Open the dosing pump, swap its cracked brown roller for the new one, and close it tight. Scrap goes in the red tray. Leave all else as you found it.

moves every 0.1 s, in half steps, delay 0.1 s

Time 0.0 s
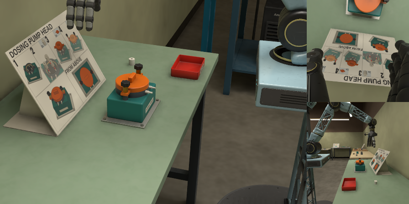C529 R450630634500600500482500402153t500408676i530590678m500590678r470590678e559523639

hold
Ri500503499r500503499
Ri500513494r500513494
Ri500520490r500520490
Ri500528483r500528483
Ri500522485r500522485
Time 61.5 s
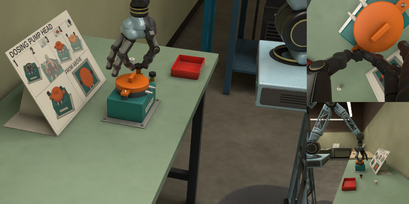C529 R490674637499600500417500444023t500475675i530595676m500521677r470594676e567519629

R503500499498454499500t500502499m500497499
Rt500499500m500501500
hold
Rm500501500
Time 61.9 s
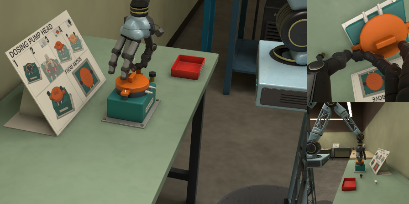C529 R490674636500600500431499428027t500474676i530595676m500523678r470594676e567519631

Rt500499500m500501500
Rt500496500m500503500
Rt500495500m500504500
Rt500497500i500502499r500502499
Ri500515492r500515492
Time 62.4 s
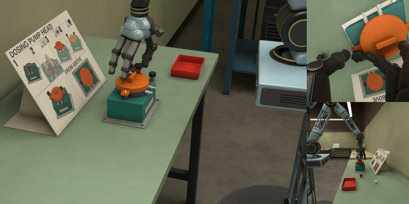C529 R491674636500600499430499428034t500470676i530595676m500527678r470595676e567519631

R499500502500518500500i500522487r500520489
R500500500503554499500i500522486m500501500r500520488
R501500498503582499500t500499500i500514490r500516489
R498500499500590500500i500509493r500511491
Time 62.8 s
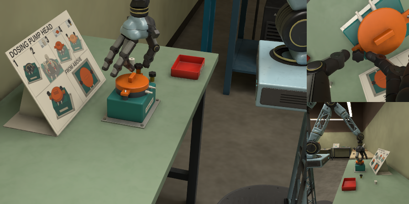C529 R491674636500600500409500458035t500470676i530619662m500528678r470617663e567519628

R499500502500590500500r500507494
R500500500500590500500i500503497
R501498498502590501500i500503497
R500498500502590501500r500501499
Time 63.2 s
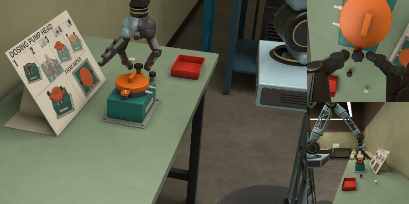C529 R490674636500600500403500526036t500469676i530622660m500528678r470624658e566519623

R500500500500590500500i500504496e498504468
R500502500500592500500
R500500500500592500500
R502500501500590500500i500503497
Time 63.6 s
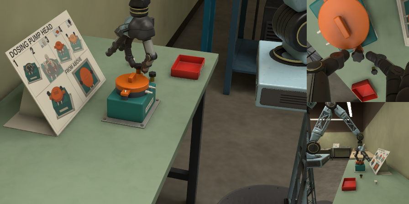C529 R490674636500600500443500582036t500469676i530621660m500528678r470624657e566520616

R502500501502590501500
R500500500503592499500
R500500500501594498500i500503497
R498500499500594500500
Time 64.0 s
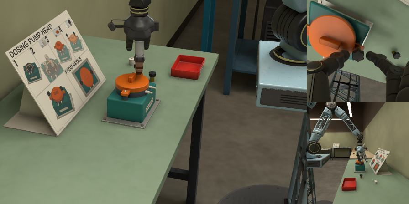C529 R491674636500600500511500599036t500469676i530620661m500528678r470624657e565521609

R500500500502594501500
R500500500502594501500i500503497
R500500500500594500500
R500500500500594500500i500503497e493516451
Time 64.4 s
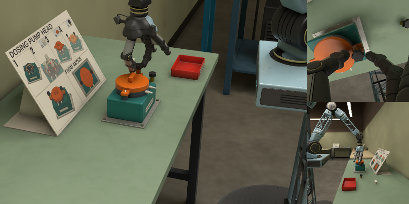C529 R491674636500600500574500567036t500469676i530619662m500528678r470624657e564523601

R500500500502594501500i500503497
R501500498502594501500t500502500i500506494m500498500
R499500502500596500500t500505500m500495500
R499500502500590500500
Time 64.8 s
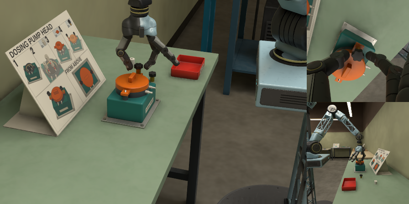C529 R491674636500600500600500500033t500470676i530618663m500527678r470624657e562527590

R498500499500556500500t500504500m500495500
R500500500500512500500t500504500m500496500
R501500503501458498500t500505498i500505496m500492497r500498502
R502500501501418498500t500512496i500502499m500480492r500494505
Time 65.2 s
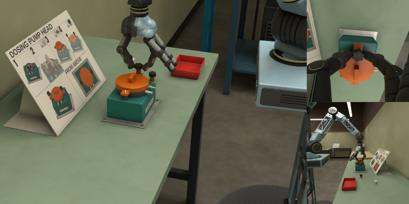C529 R491674636500600500599500488026t500474676i530619662m500523678r470624657e562529588

R500500500500404500500t500518493i500497502m500472487r500493506
R499498502499404502500t500517494i500492506m500474489r500492506
R500498500498404499500t500517494i500492506m500473489r500492506
R500498500498406499500i500492506r500492506
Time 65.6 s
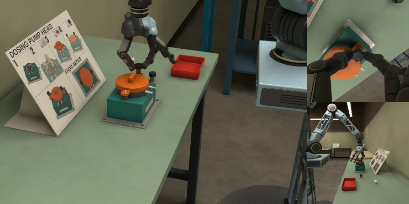C529 R491674636500600500581500558022t500476675i530614666m500521677r470615664e563524599

R500498500500406500500t500516494i500492505m500475489r500492505
R500498500499406502500t500515494i500492505m500475490r500492505
R500498500498406499500i500493504m500476490r500492505
R500498500498406499500t500514495i500493504r500492505
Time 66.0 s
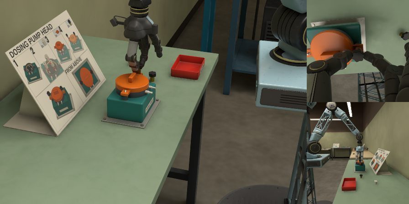C529 R491674636500600500522500597022t500476675i530605672m500522677r470606671e565522608

R500498500500406500500i500494503m500476491r500492504
R500498500499406502500i500495502r500493503
R500500500498408499500
R500500500498410499500i500496502m500477491r500496502
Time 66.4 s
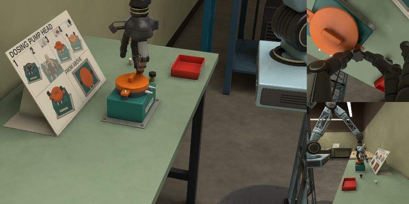C529 R491674637500600500452500588023t500476675i530598675m500522677r470597675e566520615

R498500499498410499500i500496502m500478491
R500500500498410499500t500513495
R501500498498410499500
R501500498500408500500m500478492e502498520
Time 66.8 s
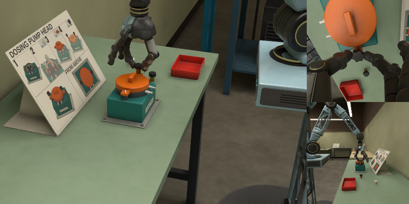C529 R491674637500600500407500537023t500476675i530595676m500522677r470594676e566519622

R501500498500408500500
R501500498498410499500
R501500498498410499500
R501500498498410499500
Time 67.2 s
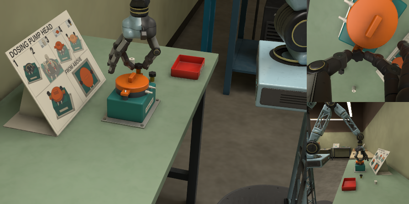C529 R490674637500600500405500468023t500476675i530595677m500522677r470594676e567519627

R501500498500410500500t500512496m500480493
R501500498500434500500t500506498m500490497
R503500499500470500500t500501500m500500501
Rt500499500m500501500
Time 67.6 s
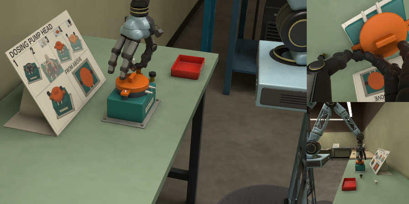C529 R490674636499600500431500428024t500475675i530595677m500522678r470594677e567519631

hold
Rt500500499m500501499
Rt500499499m500501499
Rt500496500m500504500
R500500500t500496500m500504500
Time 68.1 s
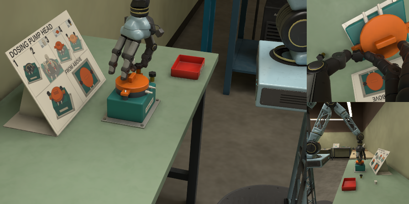C529 R491674636500600500431500428028t500473675i530595677m500524677r470594677e567519631

R500500500501524498500t500498500i500504498r500504498
R500500500501562498500t500499500i500516491r500516491
R498498499500586500500t500499500i500517491r500517491
R500498500500592500500t500499501i500516490r500516490
